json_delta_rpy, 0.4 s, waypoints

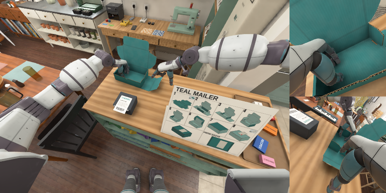R 618 -119 101, 0 7 -100, 40 91 7, 85, tips 21 -14 152, 21 129 153, 9 54 93. L 757 162 22, -5 -11 -99, -92 39 0, 34, tips 22 -30 152, 30 -85 155, 6 -84 152. Base. Head 0 56. Camera 107 -2 647, 56 0 -83, 0 -100 0

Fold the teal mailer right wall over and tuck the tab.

{"right": {"position": {"x": -11.4, "y": -70.5, "z": -19.5}, "rotation": {"roll": -4.7, "pitch": -2.4, "yaw": 1.8}, "thumb": {"thumb_x": 0.0, "thumb_y": 0.3, "thumb_z": 0.4}, "index": {"index_x": -0.1, "index_y": 0.2, "index_z": 0.0}, "middle": {"middle_x": 0.0, "middle_y": 0.1, "middle_z": 0.0}}, "left": {"position": {"x": -2.2, "y": 1.0, "z": -26.9}, "rotation": {"roll": -0.7, "pitch": 0.6, "yaw": 0.0}, "grip": 0.24, "thumb": {"thumb_x": 0.1, "thumb_y": -4.1, "thumb_z": 0.0}, "index": {"index_x": 0.0, "index_y": 1.7, "index_z": -0.6}, "middle": {"middle_x": -0.2, "middle_y": -1.5, "middle_z": 2.1}}, "base": {"forward": -0.1, "left": 0.1, "turn_left": 0.0}, "head": {"pan": 0.0, "tilt": -0.1}}
